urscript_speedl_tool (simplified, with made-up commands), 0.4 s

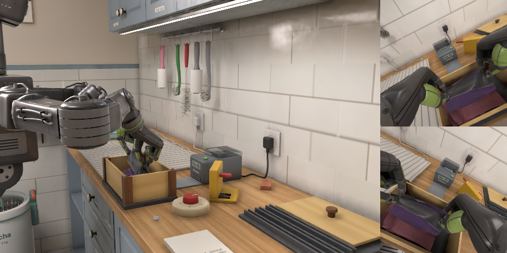R -139 300 1093, -19 97 18, 89 10 44, 0, tips 15 40 123, 17 55 125, 7 45 64, -10 43 57, -22 42 51. L -200 289 1208, 13 96 -23, -90 2 -43, 0, tips 15 -39 123, 16 -54 124, 7 -45 64, -10 -43 57, -22 -42 51. Base. Camera 406, 0 17 99, 100 1 0

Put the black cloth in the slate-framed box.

right: speedl(in_tool([-0.005, -0.014, 0.019, 0.03, 0.00, 0.01]), a=5)
right: rq_move(255)
right: set_thumb([0.000, 0.000, 0.000])
right: set_index([0.000, 0.000, 0.000])
right: set_middle([0.000, 0.000, 0.000])
right: set_ring([0.000, 0.000, 0.000])
right: set_little([0.000, 0.000, 0.000])
left: speedl(in_tool([-0.005, 0.017, 0.015, -0.02, -0.01, -0.01]), a=5)
left: rq_move(255)
left: set_thumb([0.000, 0.000, 0.000])
left: set_index([0.000, 0.000, 0.000])
left: set_middle([0.000, 0.000, 0.000])
left: set_ring([0.000, 0.000, 0.000])
left: set_little([0.000, 0.000, 0.000])
set_base([0.000, 0.000, 0.000])
